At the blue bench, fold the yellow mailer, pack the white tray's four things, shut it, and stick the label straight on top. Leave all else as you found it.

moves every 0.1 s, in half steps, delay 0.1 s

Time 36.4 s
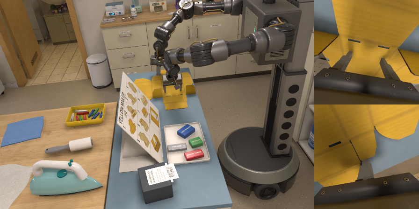C533 R480715664482598508402481506000e533619694 L503714607498592538400500496082e538626535

R497492478 L501536502
R496488476
R498484472
R498482468 L502536499
R499482462
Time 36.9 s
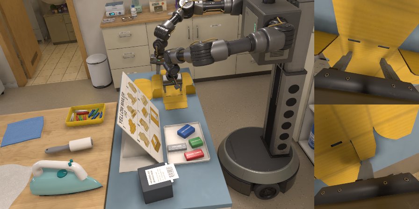C533 R480711664482598509402481506000e533617692 L503714607498593538400500496082e538625535

R500482460
R501480454493498500500 L501536502
R501484447494498502500
R502490438494496506500
R502500431497496509500
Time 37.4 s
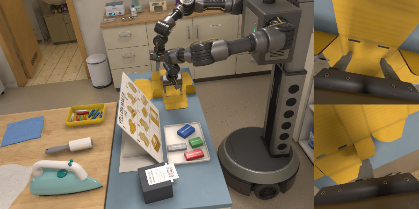C533 R480703659480597509402479507000e533612690 L503714607498593538400500495082e538626535

R500506438497498514500
R498508443498498516500
R498520451499500513500 L501536502
R498534451499500510500 L501536502497502499500
R497544463
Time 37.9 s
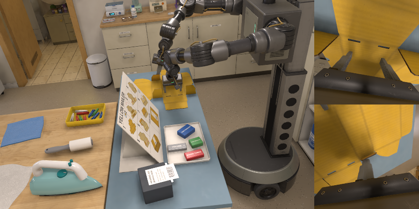C533 R481704643468594508406468505000e533613683 L503714607498592538400500495082e538626535

R496546476
R493538490 L501536502
R495530496
R494518499 L501536502
R494514499 L501536502
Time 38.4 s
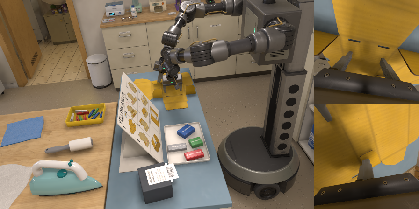C533 R481712637465594507406465505000e533619677 L503714607498592538400500495082e538626535

hold
hold
R494472506
R497434517
R505422533499500496500
R522440551501500490500e507440553
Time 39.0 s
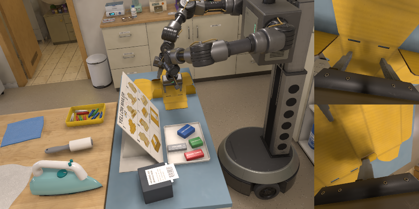C533 R482703639466594507406465505000e533614680 L503714607498592538400500495082e538626535

R539468577501500483500
R558496594499500477500
R572516591498502475500
R581528576497502478500
R588540552499500481500
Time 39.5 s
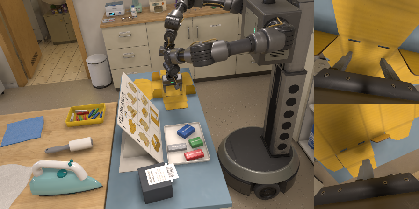C533 R497698659481598506402480505000e535605700 L503714607498592538400500495082e538626535

R593548535501500483500
R595552528499500484500
R589550525498500487500
R554548517501500490500
R516544506
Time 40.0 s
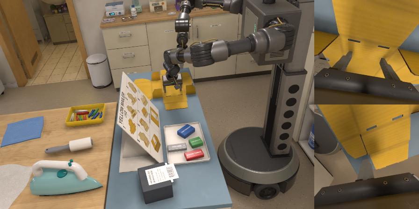C533 R522710668493600506400492505000e538611715 L503714607498592538400500495082e538626535

R498534497e496516493
R496524493e496508491
R494512484
R496506476
R494502477
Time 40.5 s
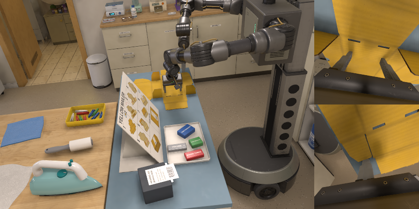C533 R523715667494600507400494505000e537615713 L503714607498593538400500495082e538626535

R496498479496500498500
R493492478
R493488476 L502536503
R494484473
R492480469
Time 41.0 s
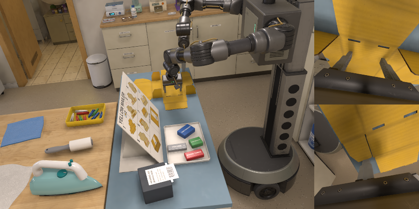C533 R523713666495600509400495506000e536614711 L503714607498593537400500496082e538625535

R491478465
R492478459
R492478452
R494480444
R496488436
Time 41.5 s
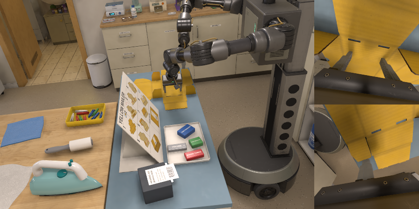C533 R523705662495599509400494506000e536609708 L503714607499593537400500496082e538625535

R498498429
R497500442
R500506445 L501536502
R500522450 L502536503
R497534452
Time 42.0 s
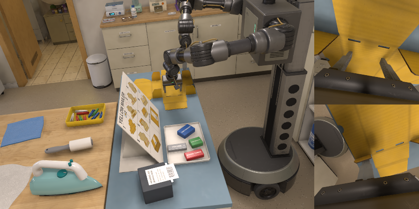C533 R524704646495600506400494506000e534609697 L503714607499593538400500496082e538626535

R496542464
R497544478
R495538489
R495528496
R494518499 L502536503
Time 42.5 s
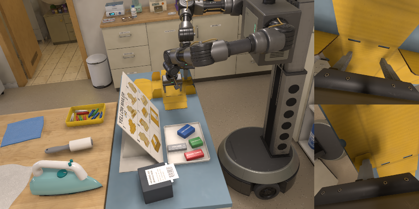C533 R524713639495600506400494506000e533616688 L503714607499593538400500496082e538625535

hold
hold
R494476506500500500540 L501518504500500500463e501500502
R494438513498500501540e508434519 L503502508
R493422519491498501540e513424544 L504492521496498501500
R499432520479494502540 L505484537493498500500
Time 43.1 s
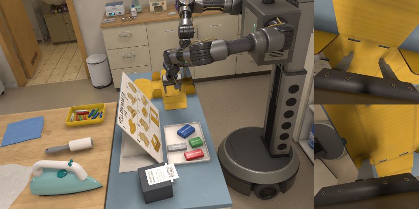C533 R524707640494600505400494506005e533610690 L503713607499593538400500496067e538624535

R498444523458490506540 L508480555488500501500
R496458527441484508540 L508486567486500500500
R494466528430482510540 L507492575486500500500
R496470527428482512540 L505494573486500500500
R497474517428482512533 L507504560487500499500
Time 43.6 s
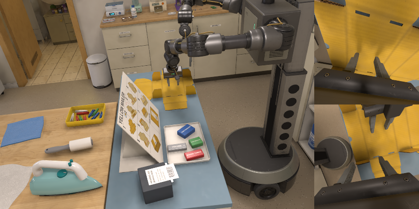C533 R523693646490593466401489498077e543609726 L504710621499596528400500496045e536621552

R497482507430482513500 L507514546490498499500
R494500492430484513500e572596579 L504522524
R496516479431484512500 L502524506498500501500
R496528469430484510500 L499524498
R499530469435484510500 L499520498
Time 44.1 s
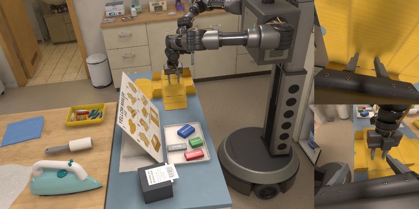C533 R522690646492554416403476494110e562632754 L506713631499598521400500495045e537622568

R501524483458490509500 L499516498
hold
R496504498496500501500
hold
hold
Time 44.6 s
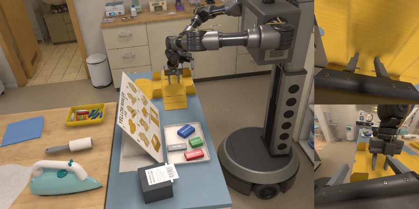C533 R522694642497525403405468495110e565647753 L506714631499598521400500495045e537623568

R482516498
R463526495500502500500
R456512495
R454492499
R442488500
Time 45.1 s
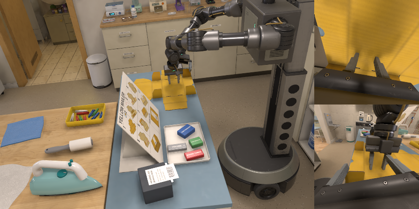C533 R518695641497524403405470495110e562649749 L506714631498598521400500495044e537623568

R433492501
R428500500
R430510499
R437518499
R445522500
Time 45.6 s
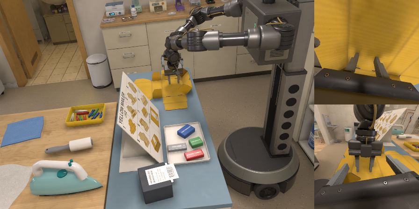C533 R503691641497524403405470495110e556647743 L506714631498598521400500495044e537623568

R456528498
R467530498
R483524499
hold
hold
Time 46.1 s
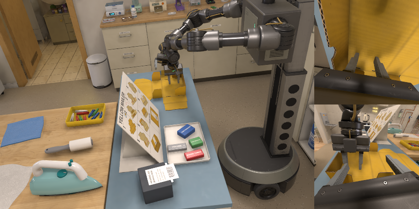C533 R493695641496524403405469496109e551649736 L506714631499598521400500495044e537623568

hold
R477502498501500487500
R455494497503500472500
R446490498503500457500
R455494497502500446500
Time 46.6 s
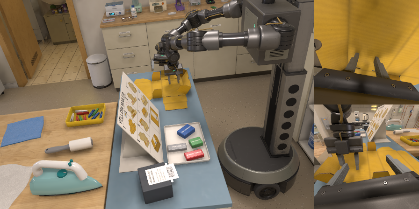C533 R488694640500526403402483496110e549649732 L506714631499598521400500495044e537623568

R474506498503502440500
R493514500503502443500
R516520502501500466500
R530518502501500487500
R535504503
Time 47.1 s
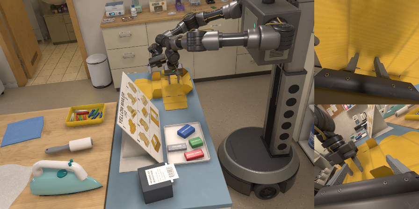C533 R486697640510525404403525496110e543649720 L506714631499598521400500495044e537623568

R537490502
R546490501
R552494502
R554500502499498496500
R552506502
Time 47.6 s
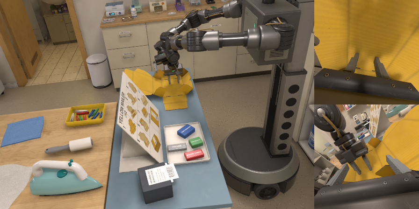C533 R496693641509526404403523497110e548648732 L506714631499598521400500495044e537623568

R544510502
R534514501502498499500
R523520502500498522500
R513526501499500539500
R503526501499500532500
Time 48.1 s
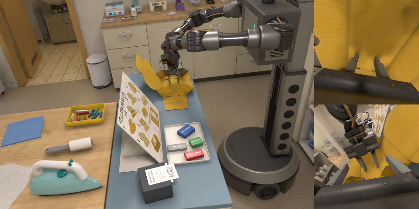C533 R504694641507526404401512496110e554649739 L506714631499598521400500495044e537623568

R496522501
R494518499501500502500
R497518499502500499500
hold
hold
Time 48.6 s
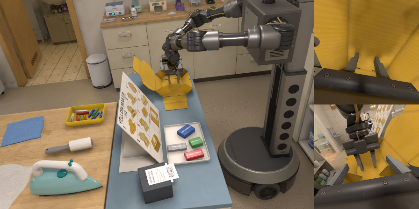C533 R504695641504525403400501496110e555650740 L506714631499598521400500495044e537623568

R496522501502500499460
R491526501503500501460
R489528502503500501460
R493528500502500503470
hold
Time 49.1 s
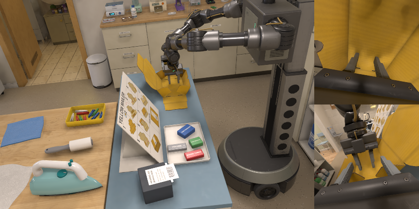C533 R502697641504525403400499496073e554651739 L506714631499598521400500495044e537623568

hold
hold
R500522500502500496460
R500528500502500496460
R498528501502500499466
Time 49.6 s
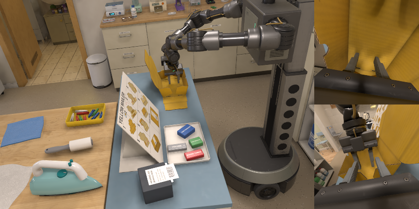C533 R502698641504525403400499496043e554652738 L506714631499598521400500495044e537623568

R498526501
R497526499
R497526499
R498524501
R498524501
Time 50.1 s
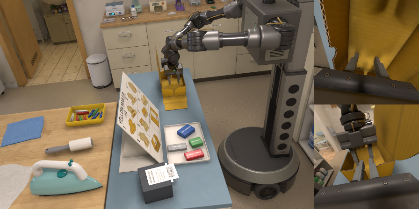C533 R502701641504525403400498496014e554653737 L506714631498598521400499495044e537623568

hold
hold
L502470499499500498516
L502424496e500438486
L501394490500504500500
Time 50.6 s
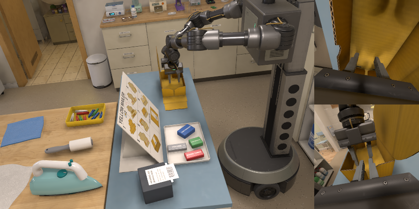C533 R502701641504525403400498496014e554653737 L506709631499598521400500495045e537622568

L503398479500512500500
L506424451497530499500
L506450419496552501500
L508468396494566502500
L509474384494576502500e516442430
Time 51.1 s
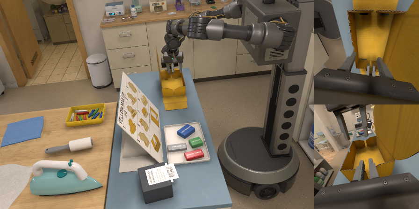C533 R502701641504525403400498495014e554654737 L508688618503598518403498523060e538604557

L511478382493578500500
L508482382493576500500
R498522501 L504498382494574502500
L497516384494568502500
L489538390494562502500
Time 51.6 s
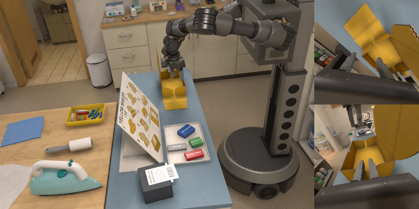C533 R502701641504525403400498496014e554653737 L511684587510599508439499580060e542591540

L483556391494558502500e500530457
L478568395494556502500e496556450
L478574395494554502500e496566450
L478574395494554502500e500564452
L478570402496552501500e503560455
